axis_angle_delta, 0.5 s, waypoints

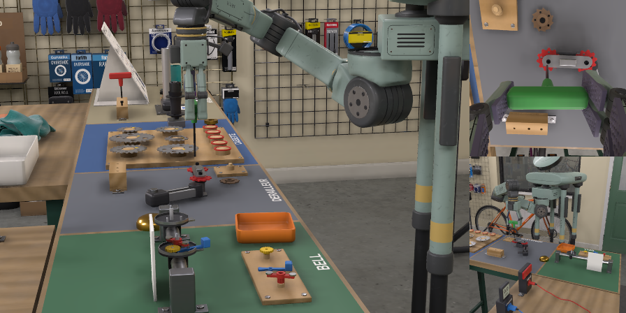R 613 73 169, 0 0 -100, -31 95 0, 73. Base. Camera 309 1680 452, 13 -96 -23, -99 -13 -1

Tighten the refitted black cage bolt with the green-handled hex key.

position: -0.6 0.1 -0.8; rotation: -0.01 0.00 1.00 29.2; gripper: 6.4
base: 0.0 0.0 0.0
